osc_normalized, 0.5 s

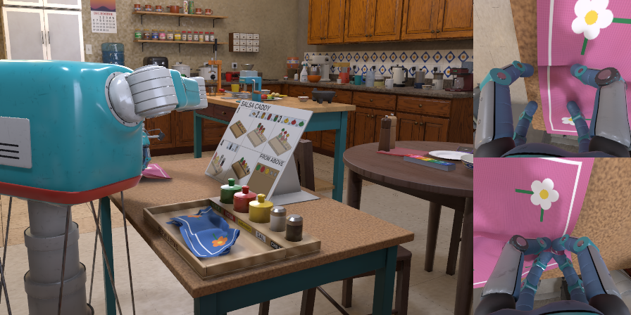R 428 48 822, -10 -11 -99, -99 -12 11, 6, tips 0 -11 121, 9 0 120, 0 9 120, -6 0 119. L 552 208 797, 8 12 -99, 13 -98 -11, 65, tips 0 39 123, 39 0 123, 0 -39 123, -40 0 123. Base. Camera -763 -839 1183, 89 39 -21, 41 -91 1

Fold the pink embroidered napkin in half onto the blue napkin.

[0.000, 0.000, 0.000, 0.000, 0.000, 0.000, 1.00, 0.000, 0.000, 0.000, 0.000, 0.000, 0.000, 0.000, 0.000, 0.000, 0.000, 0.000, 0.000, -0.007, -0.019, -0.011, 0.000, 0.000, 0.000, 0.34, 0.000, -0.076, -0.002, -0.077, 0.000, -0.002, 0.000, 0.072, -0.004, 0.078, 0.000, -0.004, 0.000, 0.000, 0.000]
